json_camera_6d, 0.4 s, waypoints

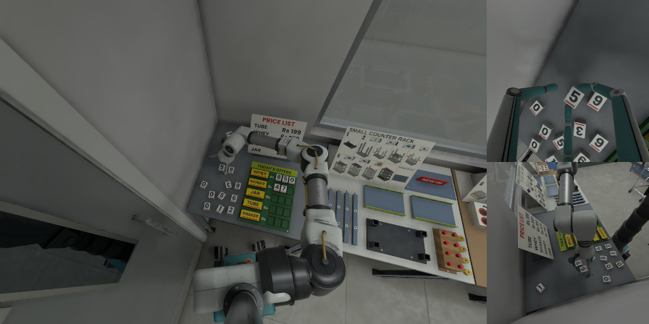R -136 26 1218, -32 37 87, 92 34 19, 48, tips 0 -31 200, 26 15 200, -26 15 200. Base. Camera 1154, 0 -45 -89
{"arm": {"position": [-0.136, 0.026, 1.218], "rotation": [0.228, -0.866, 0.445, 0.921, 0.340, 0.192], "gripper": 0.048, "thumb": [0.000, -0.031, 0.200], "index": [0.026, 0.015, 0.200], "middle": [-0.026, 0.015, 0.200]}, "base": [0.000, 0.000, 0.000]}

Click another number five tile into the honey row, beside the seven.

{"arm": {"position": [-0.026, 0.055, 1.192], "rotation": [0.227, -0.864, 0.449, 0.921, 0.340, 0.190], "gripper": 0.045, "thumb": [0.000, -0.028, 0.200], "index": [0.024, 0.017, 0.199], "middle": [-0.023, 0.017, 0.199]}, "base": [0.000, 0.000, 0.001]}
